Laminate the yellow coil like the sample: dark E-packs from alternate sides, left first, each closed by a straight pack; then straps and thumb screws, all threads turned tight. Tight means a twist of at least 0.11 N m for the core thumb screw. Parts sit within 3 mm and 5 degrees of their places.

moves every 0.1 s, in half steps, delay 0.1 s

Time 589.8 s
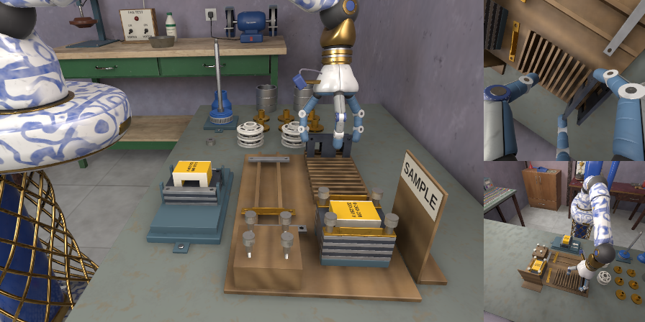C528 R544563403498596473508527596099t500447647i554527647m446526647e470471409

R462440474507498500500
R448434466512498500500
R439438457513498501500
R431450452513498501500
R426464449514498500500
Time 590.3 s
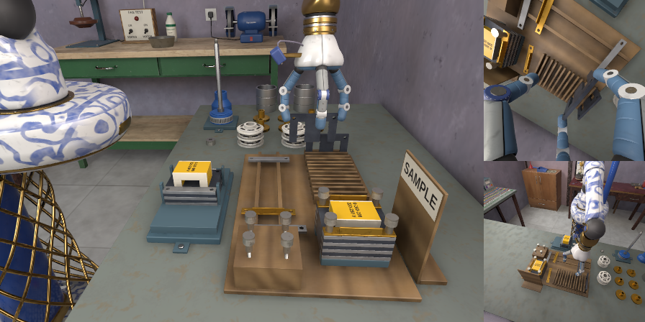C528 R531549395500598482506518598099t500447647i554527647m446526647e461452400

R420480443516498501500
R417492441515498502500
R417500441513498501500
R415502440513498501500
R413502439515498502500
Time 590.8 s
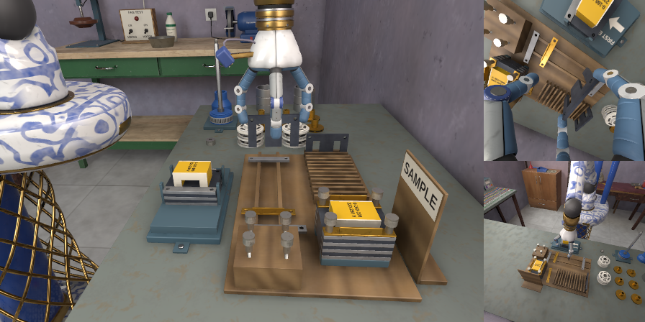C528 R506546378501600496503504600099t500447647i554527647m446526647e441433384

R415502440515496502500
R415502440514496500500
R415502440514498500500
R420512443513498501500
R426524449513498501500
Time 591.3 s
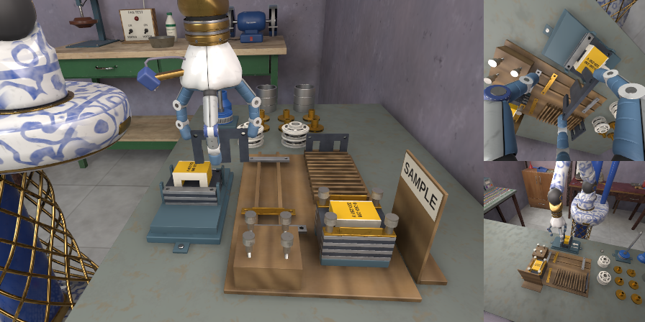C528 R483548362501600510501490600099t500447647i554526647m446526647e426428373

R439532457511498502500
R455536467509498501500
R472532480506498501500
R486520492503500502500
R495510497
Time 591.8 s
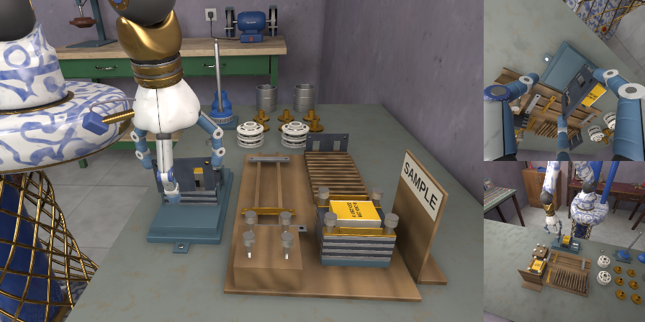C528 R472556355500599517499483599099t500447647i554526647m446526647e423431364

R498502499500500500500
hold
R500498500
hold
hold
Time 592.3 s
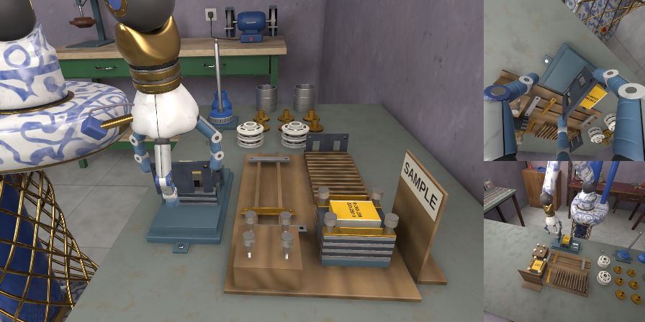C528 R471557355500599517499483599099t500447647i554526647m446526647e423432363

hold
hold
hold
R500500507
R500500514
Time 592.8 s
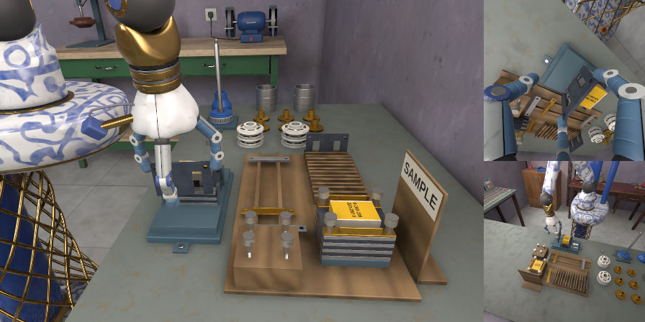C528 R471557355500599517499483599099t500447647i554526647m446526647e423432363

R501500517
R502500515
R503500511
R504500505500502500500
R503498507500506500500
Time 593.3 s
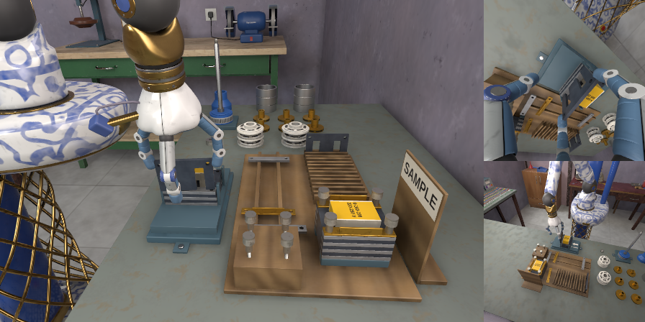C528 R472557359500599517499483599099t500447647i554526647m446526647e424432365

R500498512500510500500
R496500514500512500500
R496502514502510501500
R497504508
R497506501501502498500
